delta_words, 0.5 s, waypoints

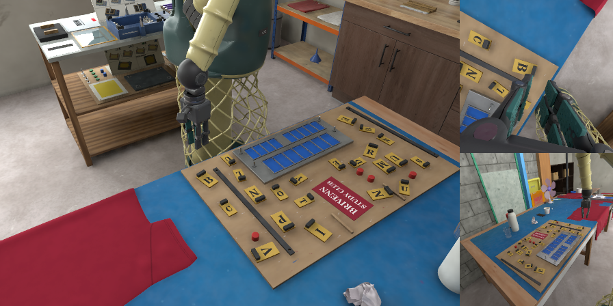R -105 683 899, 0 100 0, -70 0 71, 25. Base. Camera 845, 0 64 77, 100 0 0

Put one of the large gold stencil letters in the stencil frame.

R right 2 down 79 near 5 B500500500
